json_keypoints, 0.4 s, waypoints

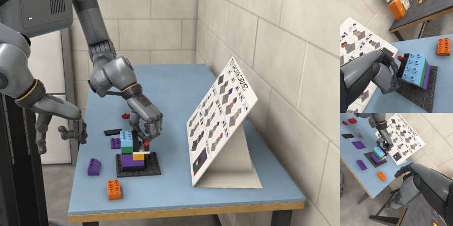R 417 -328 193, 0 0 -100, 64 76 0, 52, tips 17 0 124, 28 93 125, 6 44 75, -13 40 67. L 472 -29 77, 1 0 -100, -98 18 -1, 0, tips 17 -36 106, 24 -49 107, 6 -44 73, -13 -40 65. Base. Camera 954 -977 617, -36 85 -39, 92 40 2
{"right": {"points": [416.5, -328.5, 312.7, 393.6, -356.1, 192.6, 440.2, -300.8, 192.8], "thumb": [16.6, -0.5, 123.5], "index": [27.8, 92.8, 124.9], "middle": [5.6, 43.8, 74.8], "ring": [-13.1, 40.3, 66.6]}, "left": {"points": [471.3, -29.8, 197.3, 462.5, -27.6, 77.2, 482.2, -31.1, 77.4], "thumb": [17.1, -36.3, 106.0], "index": [24.1, -48.9, 106.7], "middle": [5.6, -44.2, 72.8], "ring": [-13.1, -40.0, 64.8]}, "base": [0.0, 0.0, 0.000]}

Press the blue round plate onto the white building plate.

{"right": {"points": [424.4, -320.9, 333.4, 402.4, -346.5, 213.3, 447.3, -295.1, 213.5], "thumb": [16.6, 4.5, 124.0], "index": [27.3, 87.8, 125.4], "middle": [5.6, 43.7, 74.4], "ring": [-13.2, 40.3, 66.7]}, "left": {"points": [472.2, -28.9, 203.6, 463.0, -26.3, 83.6, 482.7, -29.8, 83.7], "thumb": [17.6, -35.8, 106.5], "index": [24.2, -52.4, 107.7], "middle": [5.6, -44.2, 71.7], "ring": [-13.1, -41.0, 63.9]}}
